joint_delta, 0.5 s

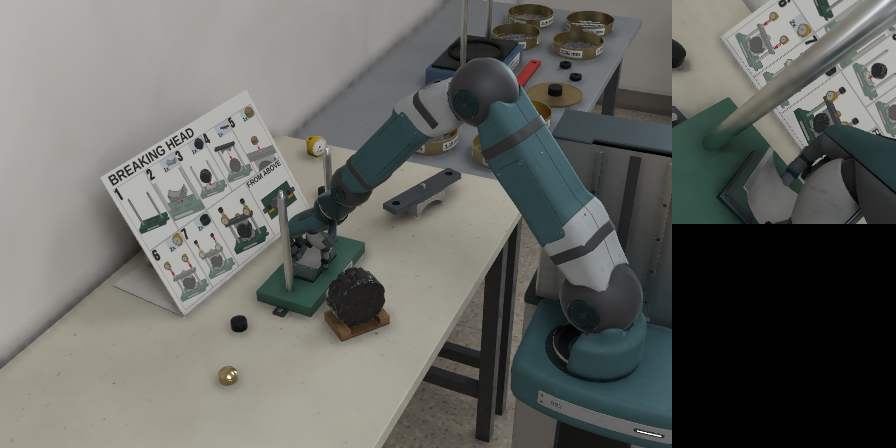R joints 104 32 107 3 -15, -78 -568 40, -16 2 -99, -4 -100 -1, 29, tips 14 15 124, 14 73 125, 7 44 63. Torso joints 546. Base. Camera 1068 116 1013, -73 -40 -56, -45 89 -5

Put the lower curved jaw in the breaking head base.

R501499501501500513t501490499i500512499m500499505 B500500500
